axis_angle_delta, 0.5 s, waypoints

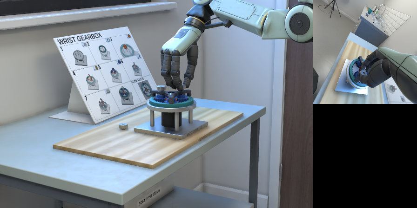R 464 89 147, -1 1 -100, 17 99 1, 17, tips 19 39 148, 31 75 149, 8 75 149, -13 49 78. Camera -422 1288 451, 62 -75 -24, -78 -63 -2

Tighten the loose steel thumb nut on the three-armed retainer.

position: -0.1 0.1 0.0; rotation: 0.00 -0.01 -1.00 44.3; gripper: 0.1; thumb: 0.3 2.3 -0.8; index: -0.2 -1.2 -0.4; middle: 0.0 -1.1 -0.4; ring: 0.0 0.0 -0.6
